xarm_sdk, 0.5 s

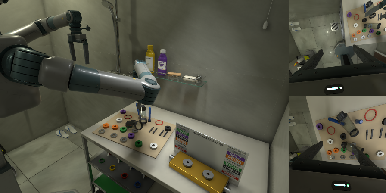R 632 -208 179, -10 20 -98, -22 -96 -17, 128. L 490 103 445, 0 0 -100, 0 -100 0, 128. Base. Camera -158 -860 678, 75 52 -41, 57 -82 1
right.set_servo_cartesian([631.9, -208.3, 179.1, -170.0, 7.8, -11.5])
right.set_gripper_position(850)
left.set_servo_cartesian([490.3, 103.2, 445.3, -179.8, 0.1, 0.0])
left.set_gripper_position(850)
base.move(0.0, 0.0, 0.0)

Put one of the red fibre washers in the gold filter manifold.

right.set_servo_cartesian([665.6, -145.6, 205.2, -178.0, 1.7, -7.7])
left.set_servo_cartesian([490.1, 103.8, 445.3, -179.8, 0.0, 0.0])
